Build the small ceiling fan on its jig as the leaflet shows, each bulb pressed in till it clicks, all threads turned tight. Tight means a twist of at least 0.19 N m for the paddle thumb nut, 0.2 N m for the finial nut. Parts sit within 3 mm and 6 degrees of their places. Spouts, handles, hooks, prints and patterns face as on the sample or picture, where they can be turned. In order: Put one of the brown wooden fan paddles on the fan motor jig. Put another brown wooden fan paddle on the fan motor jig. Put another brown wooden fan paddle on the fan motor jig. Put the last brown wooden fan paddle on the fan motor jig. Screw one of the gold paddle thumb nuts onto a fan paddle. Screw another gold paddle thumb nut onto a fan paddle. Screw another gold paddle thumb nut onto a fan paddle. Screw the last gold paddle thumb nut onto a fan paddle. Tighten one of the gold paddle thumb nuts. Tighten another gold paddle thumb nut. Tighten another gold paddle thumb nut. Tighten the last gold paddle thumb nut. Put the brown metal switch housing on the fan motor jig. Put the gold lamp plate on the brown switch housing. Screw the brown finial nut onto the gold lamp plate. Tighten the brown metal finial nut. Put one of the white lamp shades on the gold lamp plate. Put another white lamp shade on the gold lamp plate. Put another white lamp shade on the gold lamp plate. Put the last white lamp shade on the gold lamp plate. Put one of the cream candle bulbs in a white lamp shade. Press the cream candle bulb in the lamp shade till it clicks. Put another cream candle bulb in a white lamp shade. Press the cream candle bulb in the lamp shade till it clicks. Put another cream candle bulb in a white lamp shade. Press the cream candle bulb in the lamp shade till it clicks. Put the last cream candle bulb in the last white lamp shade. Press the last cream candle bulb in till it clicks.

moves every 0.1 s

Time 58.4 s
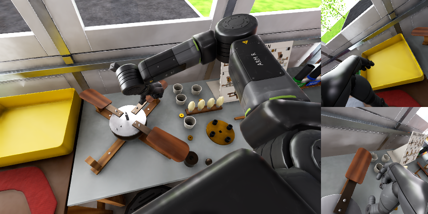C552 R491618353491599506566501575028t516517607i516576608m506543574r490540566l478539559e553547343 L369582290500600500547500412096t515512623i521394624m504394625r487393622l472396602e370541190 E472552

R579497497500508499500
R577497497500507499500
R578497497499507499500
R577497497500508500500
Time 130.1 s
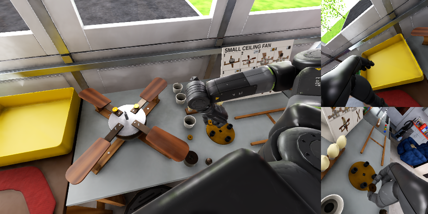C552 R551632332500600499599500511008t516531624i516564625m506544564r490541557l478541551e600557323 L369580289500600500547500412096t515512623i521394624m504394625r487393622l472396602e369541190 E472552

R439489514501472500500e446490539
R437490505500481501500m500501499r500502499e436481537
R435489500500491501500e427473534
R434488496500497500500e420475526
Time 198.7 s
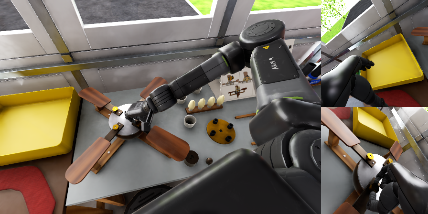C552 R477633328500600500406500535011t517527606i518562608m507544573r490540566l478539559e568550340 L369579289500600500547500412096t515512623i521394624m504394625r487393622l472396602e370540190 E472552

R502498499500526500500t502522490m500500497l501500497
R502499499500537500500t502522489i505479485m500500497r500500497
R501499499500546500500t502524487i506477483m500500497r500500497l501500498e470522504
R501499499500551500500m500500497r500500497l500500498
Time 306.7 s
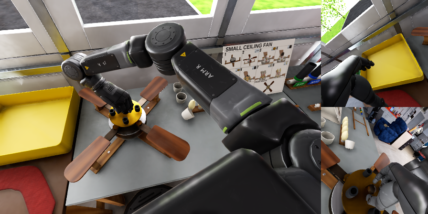C552 R463617337508600497596491474019t516523624i515570625m506543572r490540564l479540557e505548331 L370579289500600500547500412096t515512623i521394624m504394625r487393622l472396602e370541190 E472552

R501499500500437500500m500500502r500500502l500500502e501476498
R501499499500438500500
R502499500500438500500
R502499500500438500500m500501501
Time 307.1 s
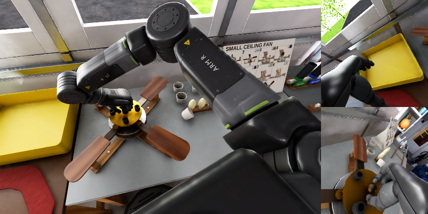C552 R463617338507600505583492555019t515523624i515570625m506543574r490540566l478540559e508538332 L370578289500600500547500412096t515512623i521394624m504394625r487393622l472396602e370541190 E472552

R502498500500437500500e528480510
R502499499500438500500e538490515
R501499499500438500500e549500519
R501500499500438501500
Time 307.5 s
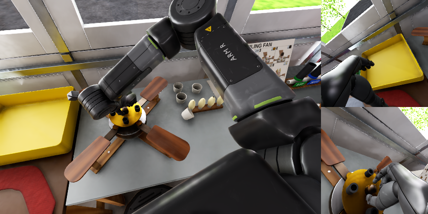C552 R463618338502600508513492599019t515523624i515570625m506543574r490540566l478540559e522534337 L370579289500600500547500412096t515512623i521394624m504394625r487393622l472396602e370541190 E472552

R501499500500438501500
R502498500500438501500
R502499499500439500500
R502501500500446501500e551502501
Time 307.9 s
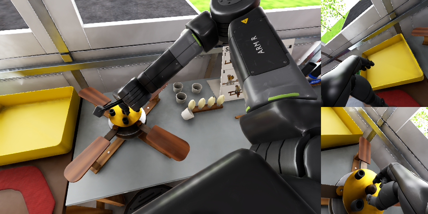C552 R462618337495600506435492576019t515523624i515570625m506543574r490540566l478540559e544530340 L369579289500600500547500412096t515512623i521394624m504394625r487393622l472396602e369541190 E472552

R501502501500457501500e540510501
R501501502500475501500
hold
hold
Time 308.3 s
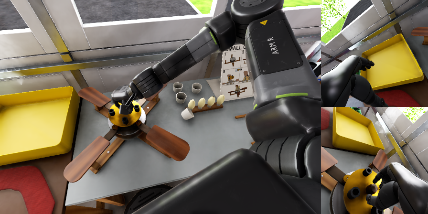C552 R462618337493600504411492544019t515523624i515570625m506543574r490540566l478540559e554532340 L369579289500600500547500412096t515512623i521394624m504394625r487393622l472396602e369541190 E472552

hold
hold
hold
R501500501
hold
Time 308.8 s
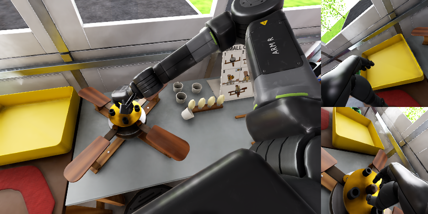C552 R462618337492600504411491545019t515523624i515570625m506543574r490540566l478540559e555532341 L369579289500600500547500412096t515512623i521394624m504394625r487393622l472396602e369541190 E472552

hold
hold
Rt499504500i500496500e503505501
Re506510502
R502499500500501500500t500504500i500496500
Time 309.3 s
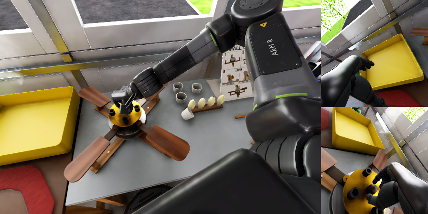C552 R462619337493600504411492545016t515525624i515568625m506543574r490540566l478540559e556535341 L369579289500600500547500412096t515512623i521394624m504394625r487393622l472396602e369541190 E472552

R501499501500503500500t500499500i500496500e502508501
R501500500500505500500t500501500i501500500e500508501
R501500500500510500500t500507498i501494498m500500499r500500499
R501498500500521501500t501518495i502485495m500500497r500500497l501500498
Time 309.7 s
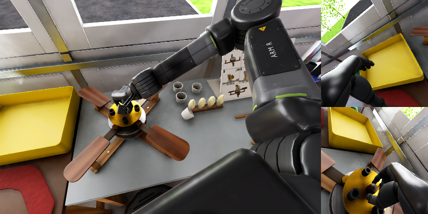C552 R462618338493600504414492551014t515526624i516565625m506544574r490540566l478540559e556537341 L369578289500600500547500412096t515512623i521394624m504394625r487393622l472396602e369541190 E472552

R501499499500534501500t502525492i503478492
R500499500500548500500m500500497r500500497l501500497e458512503
R500498500500556500500t504524492i504479492m500500497r500500497
R500498500501561499500t505527491i504477491m500500497l500500498e435508495
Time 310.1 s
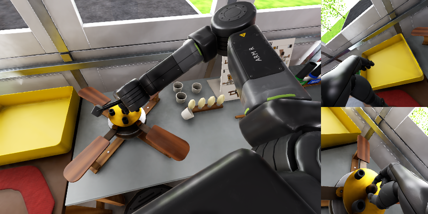C552 R462618338496600507456492589010t513528624i516562624m506544570r490540562l479540556e543542342 L369578289500600500547500412096t515512623i521394624m504394625r487393622l472396602e369541190 E472552

R500498500501563499500m500500497r500500497l500500498
R500498500501562499500i503478491m500500497l500500498e440508487
R501499500501562500500t507527490m500500497r500501497l500501498e446503484
R501499500501563500500e449493481
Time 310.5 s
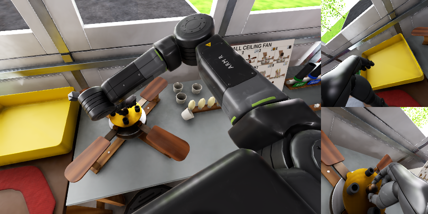C552 R463619338503600507537492593010t512529624i517562624m507544566r490540559l479540554e520546338 L369579289500600500547500412096t515512623i521394624m504394625r487393622l472396602e370541190 E472552

R501499501500563499500m500500497r500501498l500501498e456490480 Le500502500
R501498501500563499500e463490481 Le500501500
R501498501500562500500
R501498501500562500500t509526490m500501499r499501499l500501499e483510491
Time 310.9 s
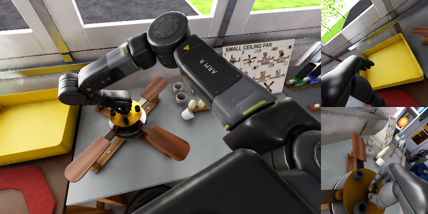C552 R463619337509600503594491534009t512529623i518563625m507544564r490541557l478541552e507544332 L370579289500600500547500412096t515512623i521394624m504394625r487393622l472396602e370541191 E472552

R502499501500562500500e490510494
R502499501500563500500
R502498502500564501500
R502499502500563501500
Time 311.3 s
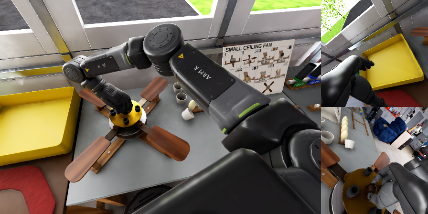C552 R463619337508600496588491454010t514529624i518562625m507545563r490542556l478542551e506550331 L370579289500600500547500412096t515512623i521394624m504394625r487393622l472396602e370541190 E472552

R502499501500563500500
R503499501500563500500t509526490r500501499
R503499501500563501500
R503499501500563501500
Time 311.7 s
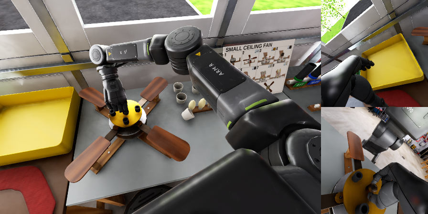C552 R463619337503600492525491403010t514529624i518562625m507545563r490543556l478542551e520553338 L370579289500600500547500412096t515512623i521394624m504394625r487393622l472396602e370541190 E472552

R503499500500562501500
R503499500500555501500
R503498500499543501500
R502498499499527501500
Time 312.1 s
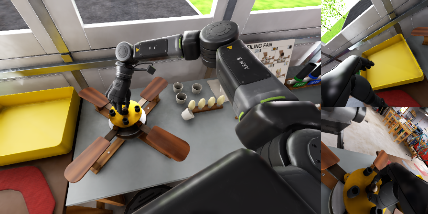C552 R462619337497600492454492411010t515529624i518563625m507545563r490543556l478542551e542551342 L370579289500600500547500412096t515512623i521394624m504394625r487393622l472396602e370541190 E472552

hold
hold
hold
R501499499500500500500
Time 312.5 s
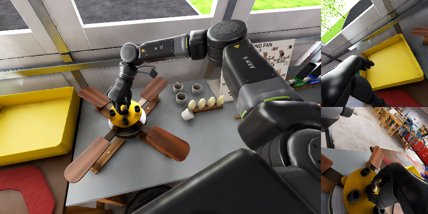C552 R462619337496600492446491417010t515529624i518562625m507545563r490543556l478542551e545551343 L369579289500600500547500412096t515512623i521394624m504394625r487393622l472396602e370541189 E472552

Rt509526490
hold
hold
R503499499500499501500t505516495i501486495
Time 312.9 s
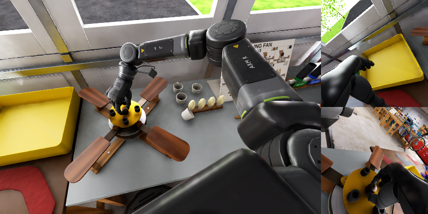C552 R462619337496600492446491417010t517528624i518562625m507545563r490543556l478542551e545551343 L369579289500600500547500412096t515512623i521394624m504394625r487393622l472396602e370541189 E472552

R503499499500498501500t500503499i500498499
R503498499500495501500t499499500i500501500
R503498499500490501500t499499500i500501500
R502497500500480501500t500499500i501501500
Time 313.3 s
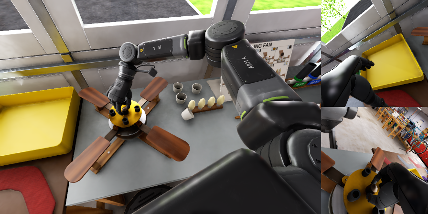C552 R462619337496600492452491413014t516526624i517565625m507545563r490543556l478542551e543551343 L369579289500600500547500412096t515512623i521394624m504394625r487393622l472396602e369541190 E472552

R501496500500469500500t500498500i501502500
R500497501501456500500t500497500i501503500
R500498500501445500500i500502500
R500499499500438500500i499501500m500499503r500499502l500499501
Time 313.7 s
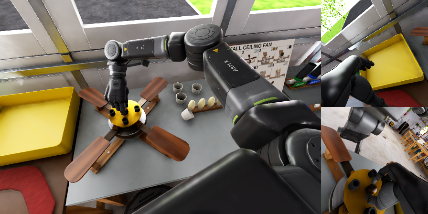C552 R463618337500600491503491400018t516524624i518567625m507545563r490543556l478542551e527553340 L369579289500600500547500412096t515512623i521394624m504394625r487393622l472396602e369541190 E472552

R501499499500437500500i498501500m500500506r501497503l501498505
R501499500500437500500t499500500i497502500m500500506r500498506l500499503
R502498500501437500500m500500506r500499504l501499505
R502499500501436500500m500499505l501499504e473486486
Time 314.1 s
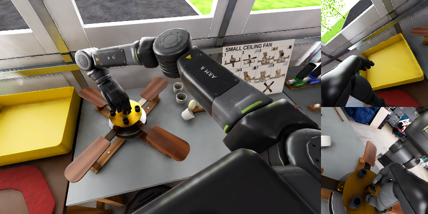C552 R463618337506600494577491436019t515523624i515569625m507544570r490540561l478540555e509552333 L370579289500600500547500412096t515512623i521394624m504394625r487393622l472396602e370541190 E472552

R502499500501437500500i500501500r500500502
R501499500500438500500m500500502r500500502l500499502
R501499500500438500500m500500502r500500502
R501499500500438500500r500500502l500500501
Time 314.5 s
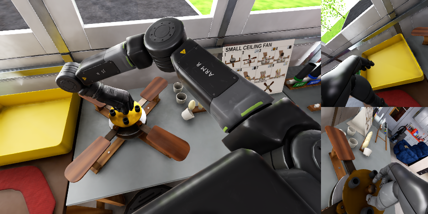C552 R463618338508600501598492515019t515523624i515570625m507543573r490540563l478539559e506545331 L370579289500600500547500412096t515512623i521394624m504394625r487393622l472396602e370541190 E472552

R501499500501437500500r500500502e512472503
R502499500501438500500r500500502
R502499499500438500500
R502499499499438500500e540491516
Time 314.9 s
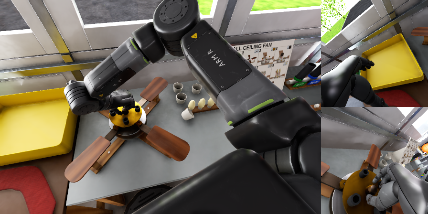C552 R463618338505600507553491584019t515523624i516570625m507543574r490540566l478539559e512534333 L370579289500600500547500412096t515512623i521394624m504394625r487393622l472396602e370541190 E472552

R501499499500438500500e550503520
R502499500500438500500
R501498500500439501500
R501499500500438501500
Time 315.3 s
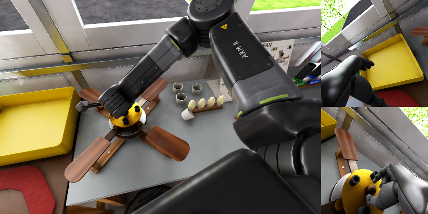C552 R462618338498600508472492596019t515523624i516570625m507543574r490540566l478539559e533533340 L369580289500600500547500412096t515512623i521394624m504394625r487393622l472396602e369541190 E472552

R501500499500440501500
R502501500500447501500e553504502
R502502501500458501500e541511501
R501502501500475501500e525512501
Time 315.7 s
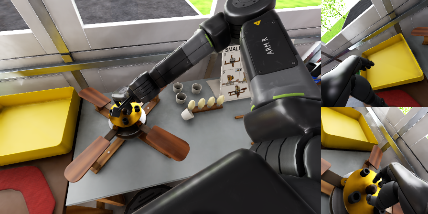C552 R462619337493600505416492553019t515523624i516570625m507543574r490540566l478539559e552533341 L369579289500600500547500412096t515512623i521394624m504394625r487393622l472396602e369541190 E472552

hold
hold
R501499501
hold
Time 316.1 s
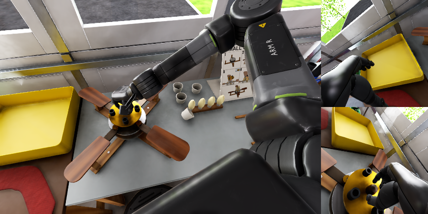C552 R462619337492600504411491545019t515523624i516570625m507543574r490540566l478539559e555534341 L369579289500600500547500412096t515512623i521394624m504394625r487393622l472396602e369541190 E472552

Rt500504500i500497500
Re503505501
Rt500504500
Rt500498500i500497500e504509501
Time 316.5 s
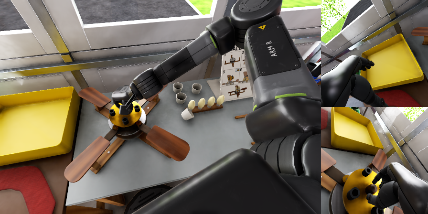C552 R462619338492600504412491546015t515525624i516568625m507543574r490540566l478539559e556536341 L369579289500600500547500412096t515512623i521394624m504394625r487393622l472396602e369541190 E472552

Rt500498500i500497500
Ri500497500
R501499500500503500500i500497500
R502499500500510500500i500497500
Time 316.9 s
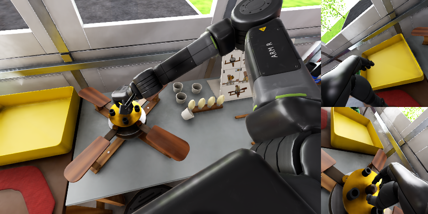C552 R462619338492600504412491547015t515524624i516565625m507543574r490540566l478539559e556537341 L369579289500600500547500412096t515512623i521394624m504394625r487393622l472396602e369541190 E472552

R502500499500520500500i500497500
R501500499500532500500i500499500
R501500499500542500500t502520495i503482494m500500498r500500499l501500499
R501499499500549500500t504540484i507464481m500500497r500500497l501500497e452510501
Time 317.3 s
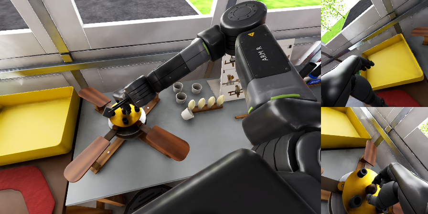C552 R462619338494600506436492577012t515526624i516562625m507543574r490540566l479539559e549542342 L369579289500600500547500412096t515512623i521394624m504394625r487393622l472396602e369541190 E472552

R501499499500552500500t507550471i510454467m500500497e444504497
R500498500500554500500t508548472m500500497r500500497
R501498500501554499500t509549471i511453467m500500497r500500497l501500498
R501498501501555499500t509548472m500500497l501501498e451512489
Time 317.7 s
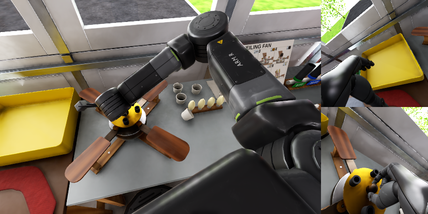C552 R463620338500600508502492600008t514530623i516563624m507543570r490540562l479539556e529547341 L369580289500600500547500412096t515512623i521394624m504394625r487393622l472396602e369542190 E472552

R501498502501554499500t509546473i511451466m500500497r500500497l500501498e456505487
R501498503500554500500m500500497r500500497l500500498e457492484
R501498502500549500500e463487484
R502498502500541500500m500500497r500501498l500501498e471489487
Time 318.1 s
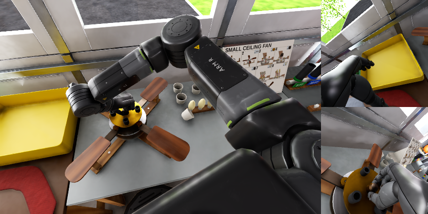C552 R463620338505600506566492575008t514531623i516563624m507544566r490540559l479540553e513545336 L370580290500600500547500412096t515512623i521394624m504394625r487393622l472396602e370541191 E472552

R502498502500533499500e480493489 Le500501499
R502498502500529500500e483494490
R502498502500528500500m500501498r499501499l500501499
R503498502500529500500
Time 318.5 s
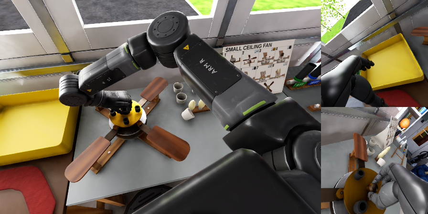C552 R463619337508600503590491542008t514531623i516564625m507544564r490541557l478541552e507543332 L370579289500600500547500412096t515512623i521394624m504394625r487393622l472396602e370542191 E472552

R503498502500529500500
R503498502500529500500r500501499e493503496
R503498501500529500500
R503498501500529500500e496502497
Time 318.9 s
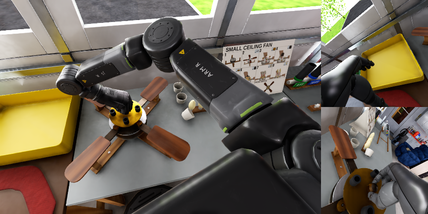C552 R463620337509600500600491505009t514531623i516563624m507545563r490542556l478542551e505546331 L370579289500600500547500412096t515512623i521394624m504394625r487393622l472396602e370541190 E472552

R503498501500529500500
R503498501500529500500
R503498501500529500500
R503498500500529500500
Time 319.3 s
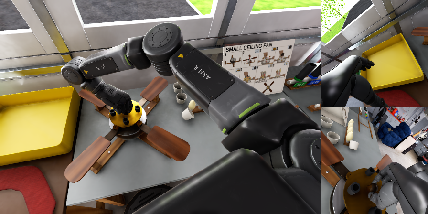C552 R463620337509600497594491467008t512531623i516563625m507545563r490542556l478542551e505549331 L370579289500600500547500412096t515512623i521394624m504394625r487393622l472396602e370542190 E472552

R503497500500529500500
R502497499500529501500
R502498499500529501500t515546473r500501499l500500499
R502497499500529501500
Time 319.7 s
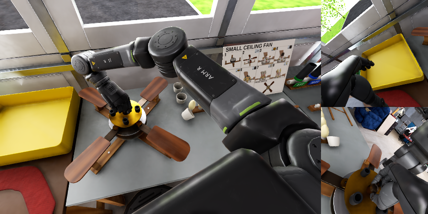C552 R463620337507600494575491434008t508531622i517563624m507545563r490542556l478542551e508552332 L370579289500600500547500412096t515512623i521394624m504394625r487393622l472396602e370542189 E472552

R501497499500525501500
R501497498500519501500
R501497498500513501500t519546473i510452467
R500497498499511501500t521546472
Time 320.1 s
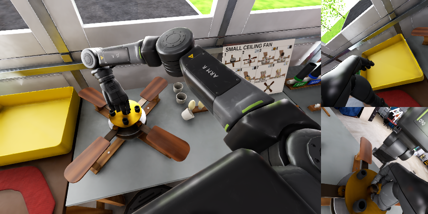C552 R463620337506600493555491417007t505531622i517562624m507545563r490543555l478542551e512553334 L370579289500600500547500412096t515512623i521394624m504394625r487393622l472396602e370542189 E472552

R500497498499510501500
R500497498500511501500
R501499499500499500500
Rt523547471
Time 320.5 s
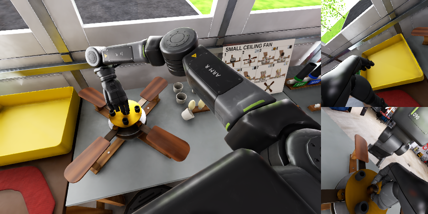C552 R463620337505600492548490413007t506531622i517562624m507545563r490543555l478542550e514553335 L369579289500600500547500412096t515512623i521394624m504394625r487393622l472396602e370542189 E472552

hold
hold
R502499499t522547470i511453468
R502499499500502501500
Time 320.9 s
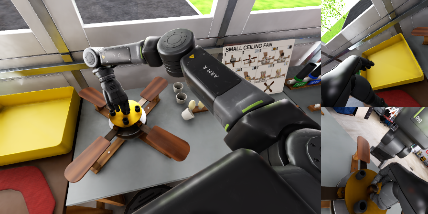C552 R463620337506600492551490415008t507531622i517563624m507545563r490543555l478542550e513553335 L370579289500600500547500412096t515512623i521394624m504394625r487393622l472396602e370542190 E472552

R501499499500509501500
R501499498500518501500
R501499498500524501500
R500499498499525501500i511454470
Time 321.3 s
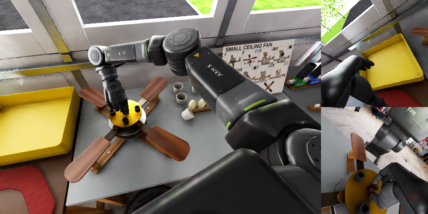C552 R463620337504600492536491407008t507531622i517562624m507545563r490543555l478542551e517553337 L370579289500600500547500412096t515512623i521394624m504394625r487393622l472396602e370542190 E472552

R500499499499518500500
hold
Ri512453469
hold
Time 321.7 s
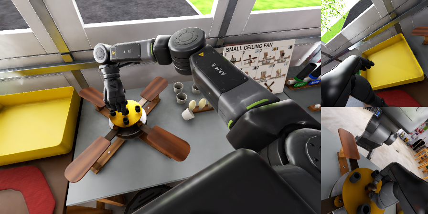C552 R462620337503600491522490403007t513532623i515562624m507545563r490543555l478542550e520554338 L370580289501600500547500412096t515512623i521394624m504394625r487393622l472396602e371542190 E472552

R507498500t517546471i513454470
Rt511528488i506471487
R506497499t501503499i500497499
R506497499500500500500t500499500i500501500
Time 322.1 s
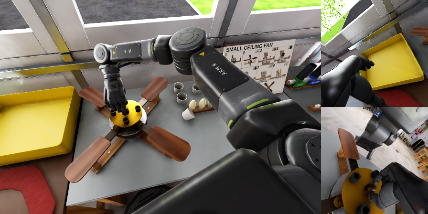C552 R463619336503599490521490403009t512529623i516562624m507544563r490543555l478542550e521554338 L370579289500600500547500412096t515512623i521394624m504394625r487393622l472396602e370542190 E472552

R505497500i500503500
Rt503501499i500503500
R502498501500500501500t504502499i500503500
R501499501501498501500t506497500i500505501m500499504r500499502l500499501
